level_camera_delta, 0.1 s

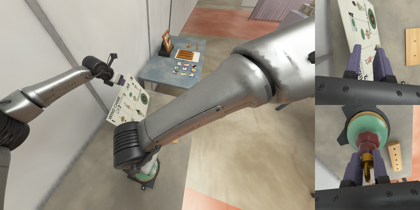R -53 392 65, -1 100 0, 88 0 -47, 21. L -213 396 473, 25 84 48, 89 0 -46, 25. Base. Camera 750, 0 79 61, 100 0 0

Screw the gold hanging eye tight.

R500504500500555499491 L500500500
